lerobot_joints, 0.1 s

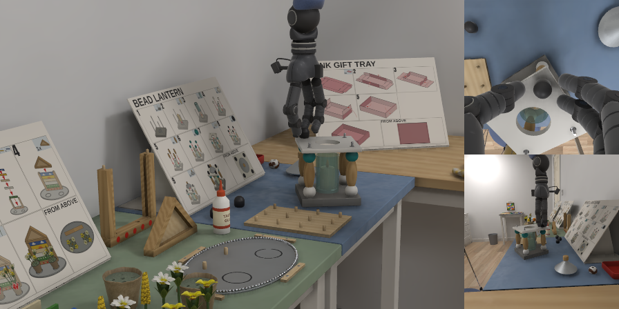R joints -16 130 -11 112 -47 24 -112, 572 -663 173, 0 0 -100, -56 -83 0, 42, tips 0 -33 176, 15 31 178, -15 32 178. Torso joints 642. Base. Camera 729 1198 538, 1 -97 -23, -100 -1 -2
{"j1.pos": -16.3, "j2.pos": 129.9, "j3.pos": -11.4, "j4.pos": 112.2, "j5.pos": -47.1, "j6.pos": 24.1, "j7.pos": -112.5, "grip.pos": 28, "thumb_x.pos": 0.0, "thumb_y.pos": -33.0, "thumb_z.pos": 176.5, "index_x.pos": 15.2, "index_y.pos": 31.0, "index_z.pos": 178.2, "middle_x.pos": -15.2, "middle_y.pos": 32.0, "middle_z.pos": 178.1, "t1.pos": 641.6, "forward.pos": 0.0, "left.pos": 0.0, "turn_left.pos": 0.0}

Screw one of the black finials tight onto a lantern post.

{"j1.pos": -17.2, "j2.pos": 132.7, "j3.pos": -13.6, "j4.pos": 112.6, "j5.pos": -42.8, "j6.pos": 25.1, "j7.pos": -136.5, "grip.pos": 28, "thumb_x.pos": 0.0, "thumb_y.pos": -33.4, "thumb_z.pos": 176.4, "index_x.pos": 15.2, "index_y.pos": 31.5, "index_z.pos": 178.3, "middle_x.pos": -15.2, "middle_y.pos": 32.2, "middle_z.pos": 178.1, "t1.pos": 641.6, "forward.pos": 0.0, "left.pos": 0.0, "turn_left.pos": 0.0}
